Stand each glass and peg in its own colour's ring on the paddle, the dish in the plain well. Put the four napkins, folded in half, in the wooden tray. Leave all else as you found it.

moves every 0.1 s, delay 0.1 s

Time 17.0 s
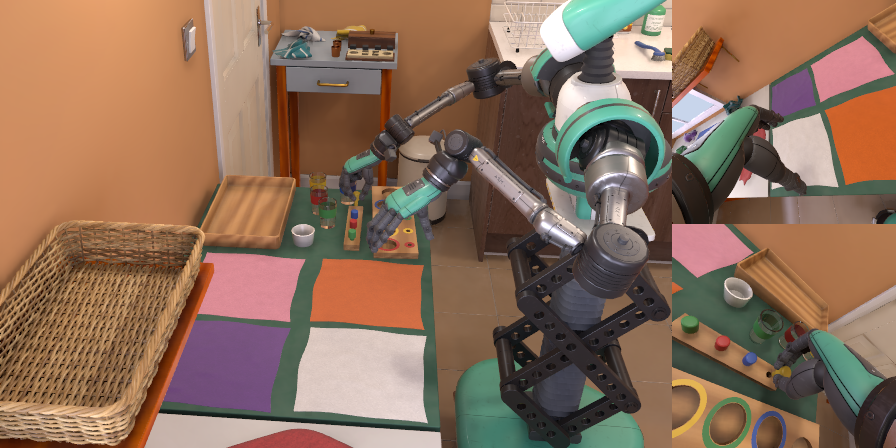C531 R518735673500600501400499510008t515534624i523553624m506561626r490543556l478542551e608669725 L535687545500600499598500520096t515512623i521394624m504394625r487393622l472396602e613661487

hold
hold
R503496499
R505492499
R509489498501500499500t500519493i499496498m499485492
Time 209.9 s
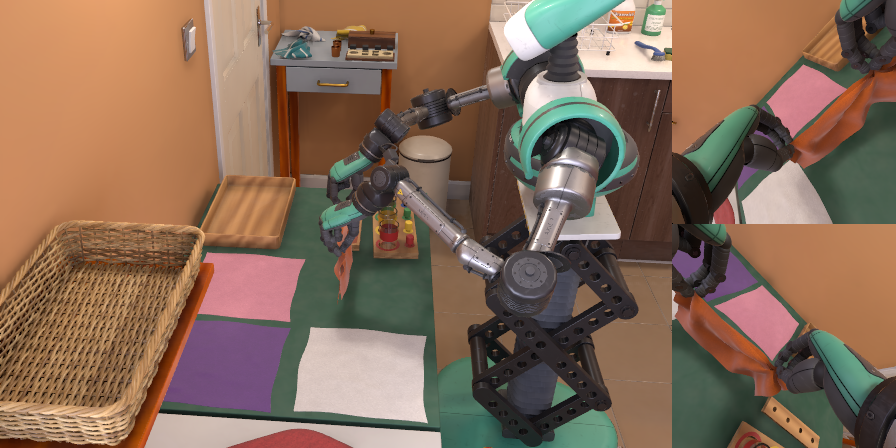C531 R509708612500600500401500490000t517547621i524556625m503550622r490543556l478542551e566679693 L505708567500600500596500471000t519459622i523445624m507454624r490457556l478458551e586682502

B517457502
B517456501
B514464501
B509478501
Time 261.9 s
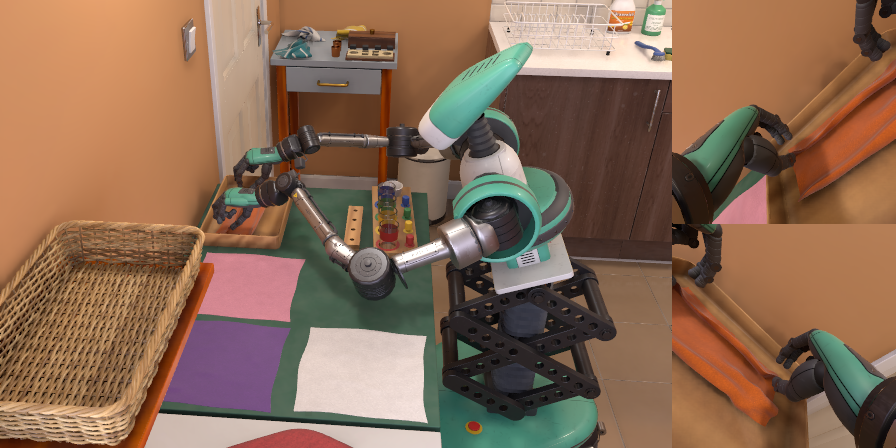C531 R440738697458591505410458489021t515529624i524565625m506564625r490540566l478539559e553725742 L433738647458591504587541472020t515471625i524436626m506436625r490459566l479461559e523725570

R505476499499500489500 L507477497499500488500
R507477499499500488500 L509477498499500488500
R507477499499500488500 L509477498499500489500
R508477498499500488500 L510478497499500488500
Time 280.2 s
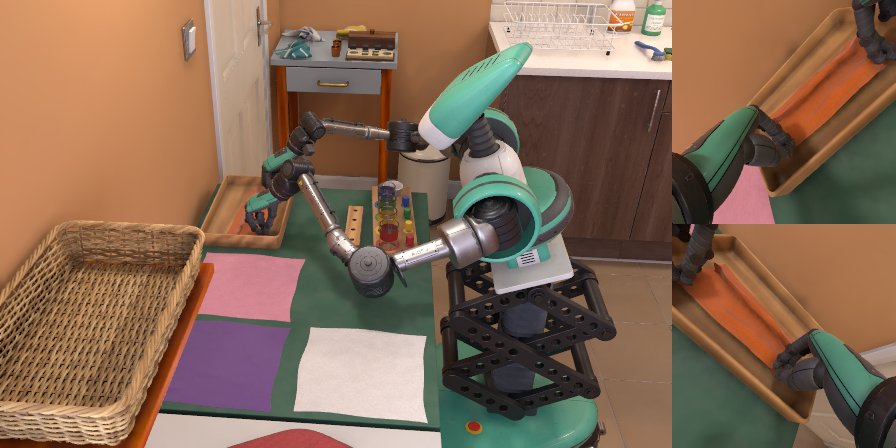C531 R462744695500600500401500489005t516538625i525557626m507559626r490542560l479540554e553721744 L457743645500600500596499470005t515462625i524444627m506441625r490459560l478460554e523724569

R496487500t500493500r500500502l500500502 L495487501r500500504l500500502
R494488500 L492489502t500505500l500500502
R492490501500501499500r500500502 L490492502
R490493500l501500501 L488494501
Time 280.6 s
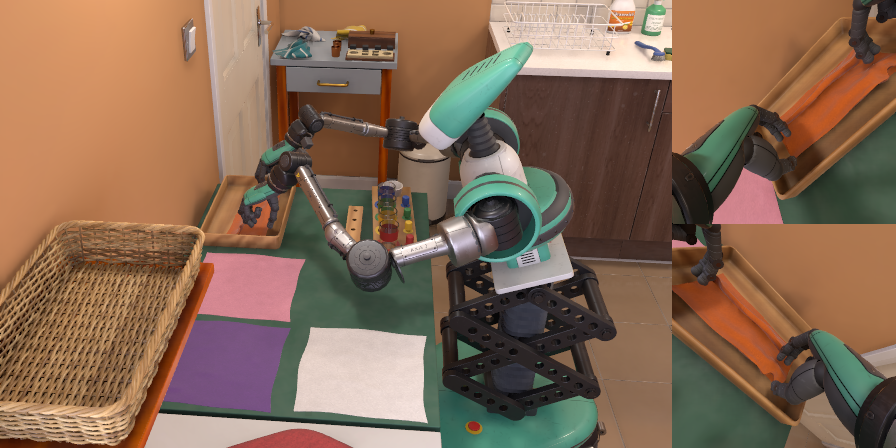C531 R460739695500600500401500489033t515523624i524571626m507571626r490541564l478539558e551719742 L455738645501600499596499471032t515477624i524430625m506429625r490460566l478461558e522721571

R488495500r500499501 L487495501l500500501
R488496501 L487497501
R489497501r500499501 L488497501
R490498501 L490498501
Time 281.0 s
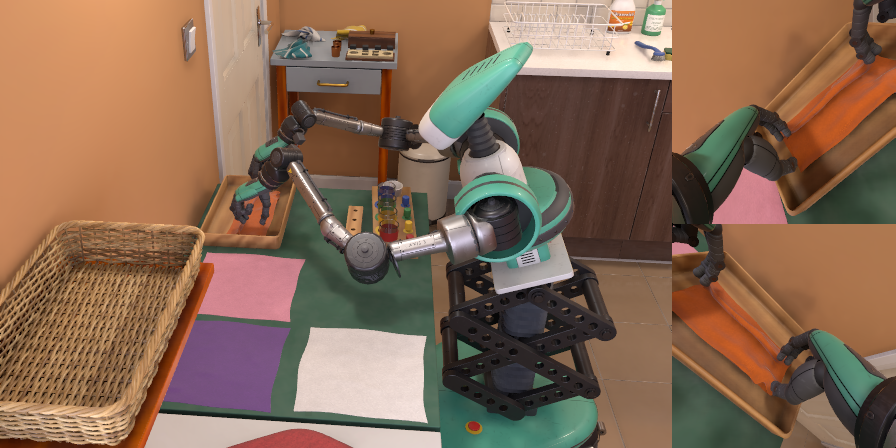C531 R456737695501600500401501490034t515522624i524571626m507571626r490541565l479539559e548718739 L449736645501600499596499471034t515478624i524429625m506429625r490460566l478460559e520718575

R492498500 L493498501501500501500
R495499500 L495499500
L497499500
hold
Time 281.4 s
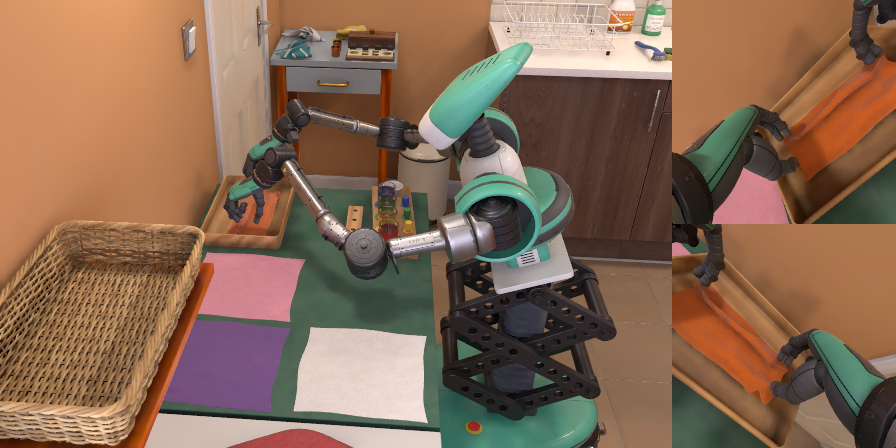C531 R452736696501600500401501490034t515522624i524571626m507571626r490540566l479539559e546717737 L446736646500600500596500471034t515478624i524429625m506429625r490460566l478460559e520717577

hold
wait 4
R499501500 L499501501
R497503499 L497503501
R495506499 L495506502
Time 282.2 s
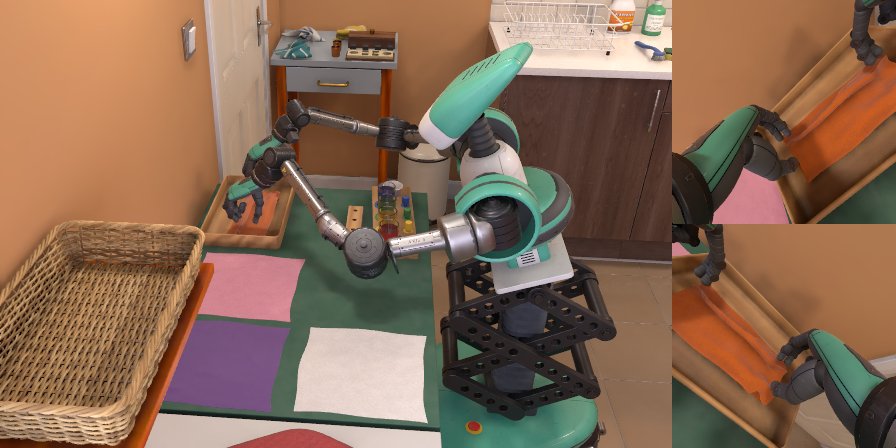C531 R452736696501600500401501490034t515522624i524571626m507571626r490540566l479539559e546717737 L445736646500600500596500471034t515478624i524429625m506429625r490460566l478460559e520717577

R495508499 L494508503
R495509499 L494509503
R496510499500499501500 L495510502
R498510499 L497511501
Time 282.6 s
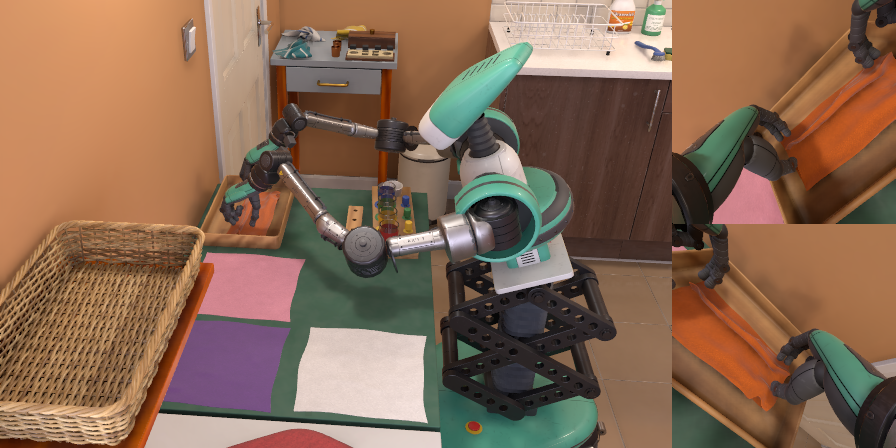C531 R450739695501600500401501490034t515522624i524571626m507571626r490540566l479539559e545718735 L443739647500600500596500471034t515478624i524429625m506429625r490460566l478460559e520717579

R500510499 L499511501
R500508499 L500508501
R500506500 L500506501
hold
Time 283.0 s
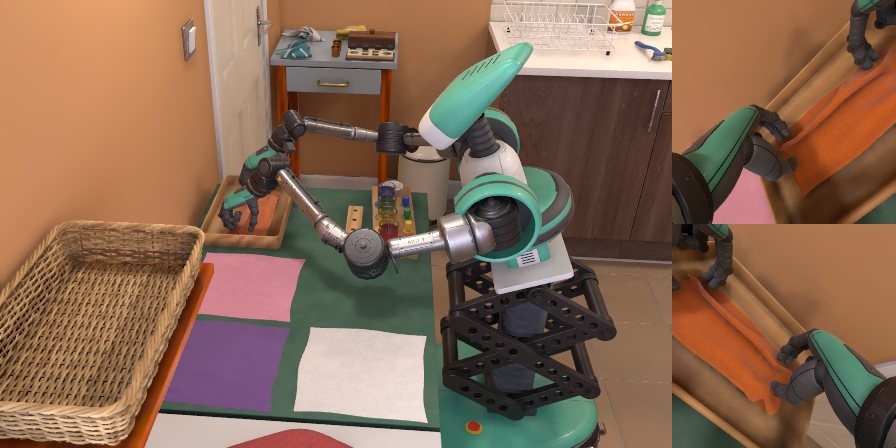C531 R449744695500600500401500489034t515522624i524571626m507571626r490540566l479539559e545720735 L442743647500600500596500471034t515478624i524429625m506429625r490460566l478460559e520719579

hold
hold
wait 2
R501501500 L500500500
R501502500 L500502500
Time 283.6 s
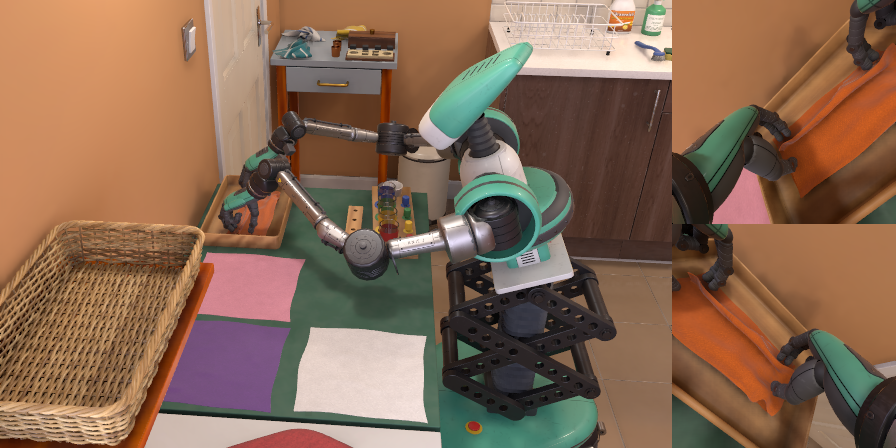C531 R449744695500600500401500489034t515522624i524571626m507571626r490540566l479539559e545720735 L442744648500600500596500471034t515478624i524429625m506429625r490460566l478460559e520720579

R500503500 L501503500
R500503500 L501503500
R500503500 L500503499
R500503500 L500503499
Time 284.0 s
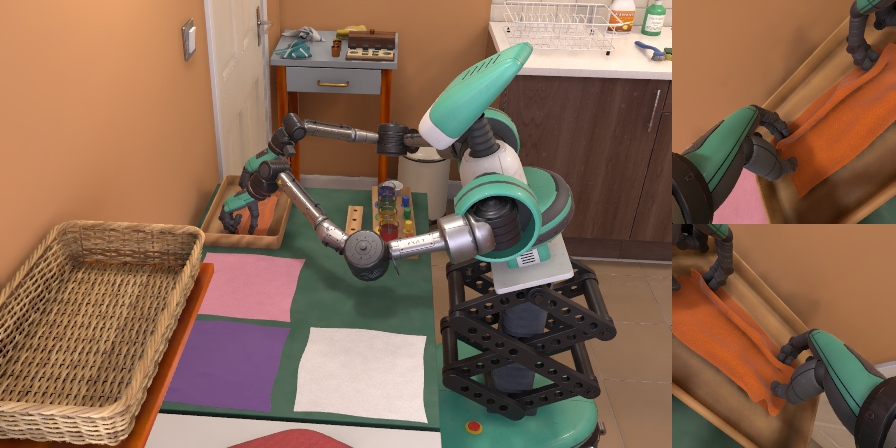C531 R449746695500600500401500489034t515522624i524571626m507571626r490540566l479539559e546721735 L442745648500600500596500471034t515478624i524429625m506429625r490460566l478460559e520720579

R500504500 L500504500
R500505500i500501499 L500504500
hold
R500505500
Rm499500500
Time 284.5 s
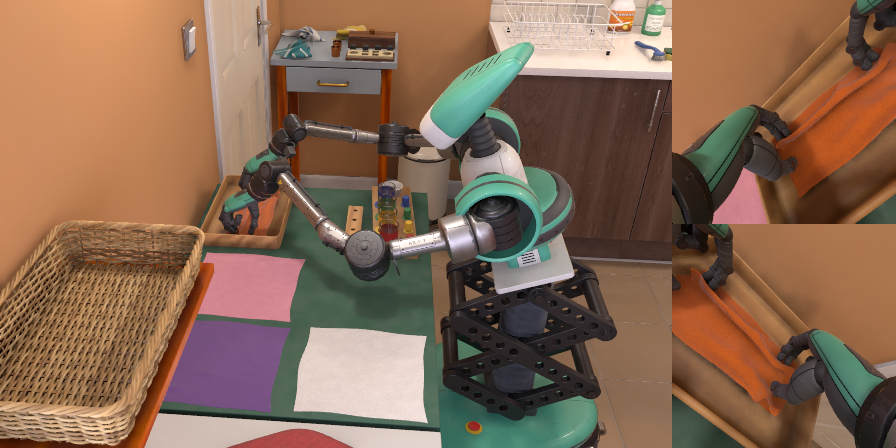C531 R449746695500600500401500489034t515522624i524571625m507571625r490540566l479539559e546721735 L442745648500600500596500471033t515477624i524429625m506429625r490460566l478460559e521720579

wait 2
L499504500499500499500i499499500
R500505500500500499500
L499504500499500498500
hold
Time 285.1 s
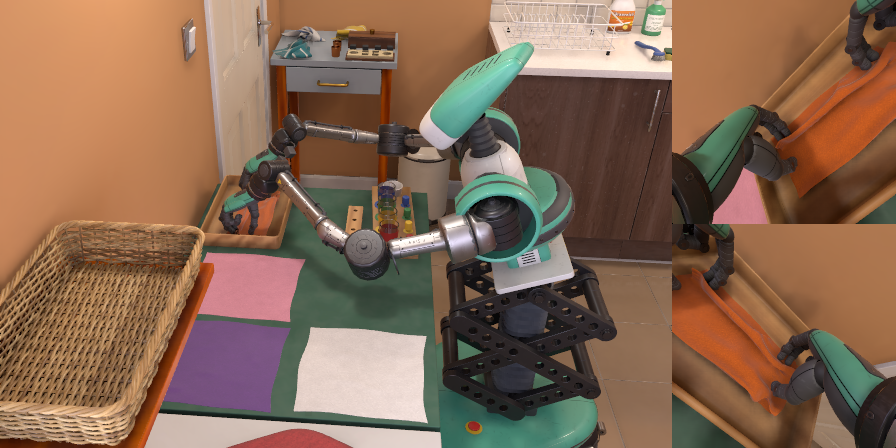C531 R449746695500600500401500489034t515522624i524572625m506571625r490540566l479539559e546721735 L442745648501600500596499471033t515478624i523429625m506429625r490460566l478460559e520720580

R500504500500500499500m501500500
hold
Rt501500500 Lm500499501
hold
Li501499501
Ri500499501
Rt501500501
Rt501492501i499506501m500508501 L501505499t500506500i500492501m501493501
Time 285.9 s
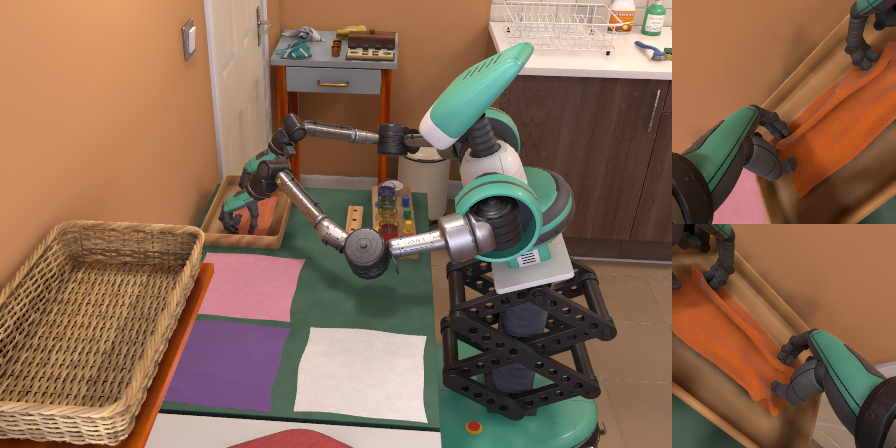C531 R449746695501600500401501489034t515522624i524572625m507571625r490540566l479539559e545721735 L442745648501600500596499471033t515478624i524429625m506429625r490460566l478460559e520720580

R502505501t501485500i499514500m499515500 L502505499t500511500i500485500m501485500
R503505501500500498500t502477499i499523499m499519500 L503505499t500516500i500477499m501478499
R503505501t501473498i499526498m499522499 L502505499t500517500i500472497m500473498
R503505501t501478497i500522497m500519499 L502504499t500513500i500477497m500478498
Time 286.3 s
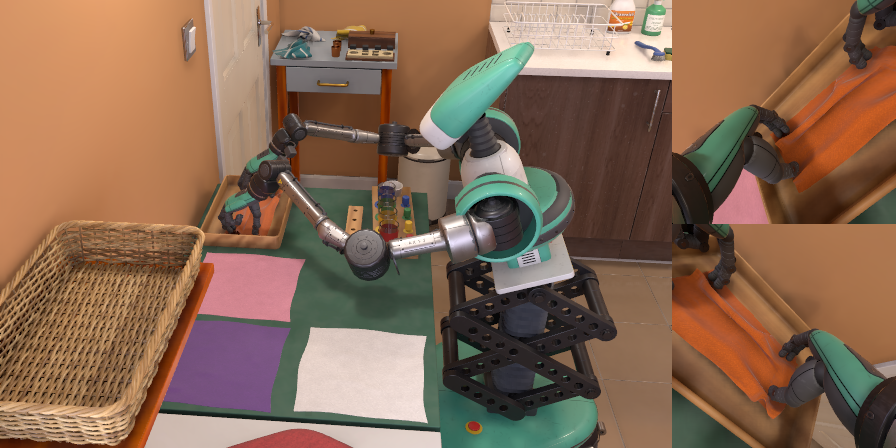C531 R450746695501600500401501489058t516510625i523582626m506583625r490540566l479539559e546721735 L443745647501600500596499471055t515487625i524417626m507417625r490460566l478460559e521720579

R503505501t500483497i500515497m500516499 L502504498t500510499i499486497m499485498
R503504501t499497500i501500500 L503504498t500509499i500503501m499492499
R503504500t499509502i501492502m500497501 L503503498500500500500t500506499i500510502m499506501
R503504500t499517503i501488503m500490502r500500498l500500499 L503503499i500511502m500511502
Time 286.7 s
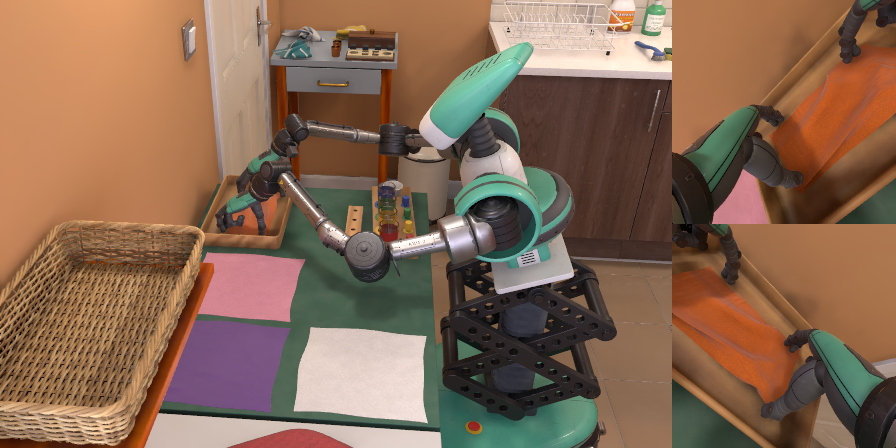C531 R451746695501600500401501489096t516489622i523604623m506601623r490540566l479539559e547721736 L444746647502600499596498471090t515501624i523396623m506395623r490460566l478460559e521721579

R504504500t500518502i500490502m500487502r500500497l500500497 L503503499i500506501m500512502
R504505501m500488501 L503504499t500494501i500504501m500504502
R504505501t500508500i500495500m500491500r500500497l501501497 L504504498t500488501i500505501m500504501r500500498l501500498
R504505501t500503500i500495500m500493500r500500497l501501498 L504505498t500484501i500506501m500506501r500500497
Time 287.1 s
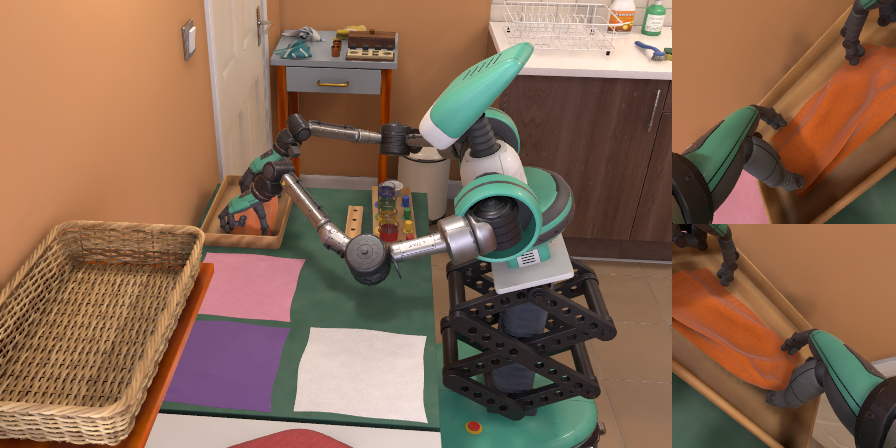C531 R452746695500600500401500489070t516507625i523592626m506593625r490540563l479539557e548722737 L445746647501600500596499471083t515503624i523406625m506402625r490460566l478460559e521722577

R504505501t500501500l501501498 L503505498l501500497
R504505501i500496500m500496501r500501498l500500498 L502505499i500504500r500500497
R504506501t500498500i500497500l500500499 L502505499t501495500r500500497l500500498
Rr500501500l500500501 L502505499t501498500m500503500l500500498
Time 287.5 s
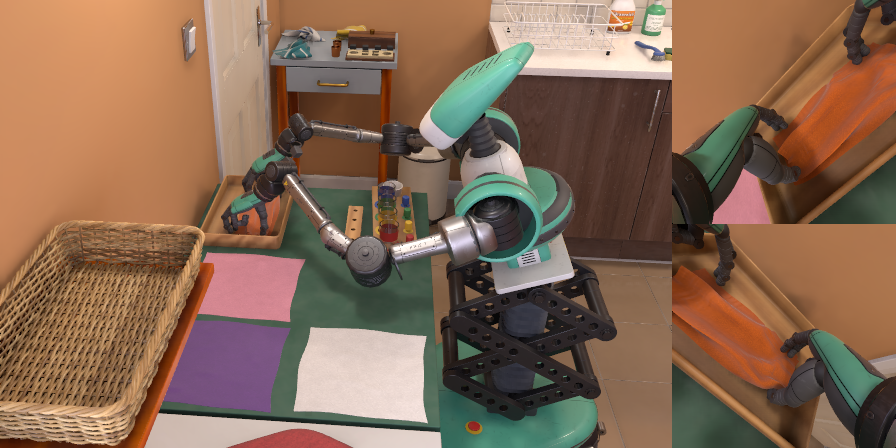C531 R454746695500600500401500489063t516511625i523589626m506587625r490540560l479540554e549722738 L447746646501600500596499471067t515491625i524412626m506405625r490460563l479460556e521722576

Rt499498499r500500502 Lr500499498
R501505500t499498499i500499500l500499502 L500505499m500503500l500499499
Rr500500502l500499502 Lt501501500i500501500r500499501l500500501
Ri500498500r500500502l500499502
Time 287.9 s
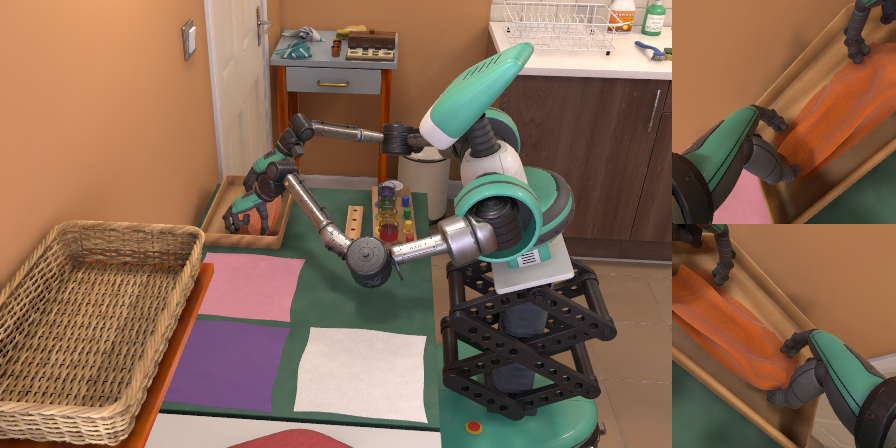C531 R454746695500600500401500489064t515509624i524588625m506587625r490541561l479540555e549722739 L447746646501600500596499471064t515489625i524413626m506407625r490459560l479460554e521722576

Rr500500502 Lr500500502l500501502
Rl501500501 Lr500501502
Rr500500501 Lt500501500l501500502
Rl500500501 Lr500500502
R501503501r500500501l500500501 L500503499
R501500501 L500500499l500500501
R500495500 L500495499500499500500
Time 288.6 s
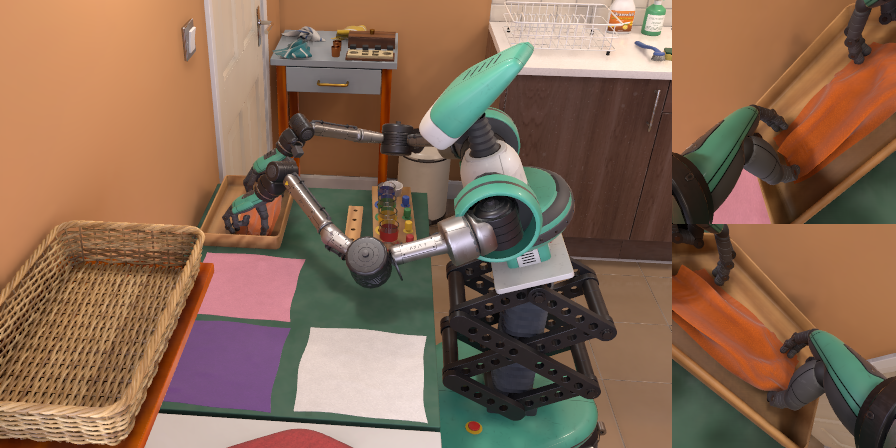C531 R455746695501600500401501489064t515508624i524587625m506587625r490541564l479539558e549722739 L447746646501600500596499471064t515490624i524413626m506407625r490459564l479460558e521722576

R500488500m500498500 L500489500
R500482500t500501500 L500483500
R500481500t500495500i500504500m500506500r500500501l500500501 L501482500t500509500i500494500m500499500r500500502l500500501
R498483500500501500500t500492500i500507500m500509500 L500483500t500510500i500493500m500498500
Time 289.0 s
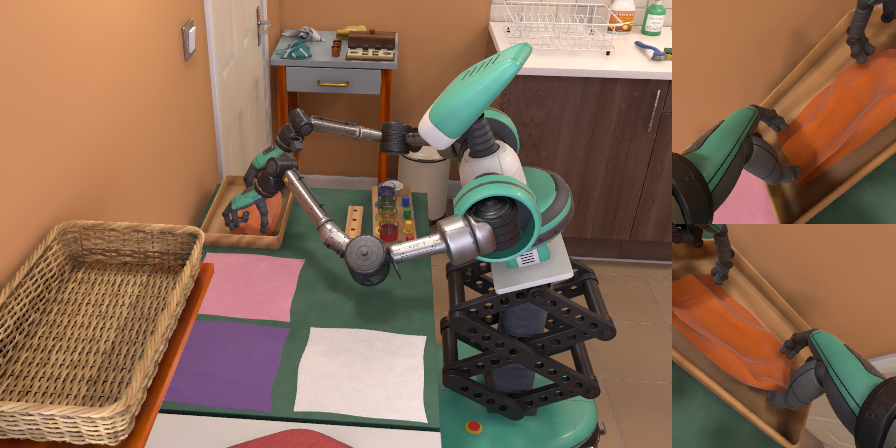C531 R454742695502600500401502489063t515508624i524586625m506585625r490541565l479539558e548720738 L447742646501600500596499472064t515490625i524414626m506408625r490459564l479461558e521721576

R495484500 L499485499r500501501
R494486501 L498486499500500501500
R495490500 L498489500
R497494500 L499493500
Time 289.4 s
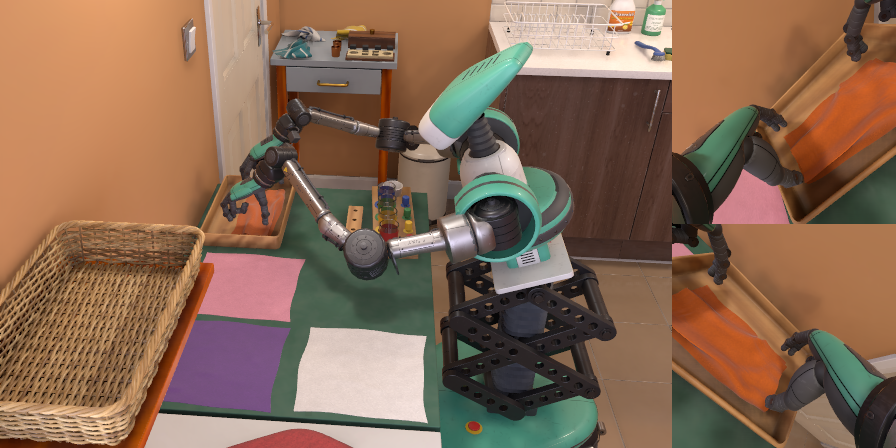C531 R453735696502600500401502490078t515500624i524593625m506593625r490541566l478539559e545717736 L447735646501600500596499472077t515500625i524407626m506407625r490460566l479461559e520717577

hold
R499499501
hold
hold
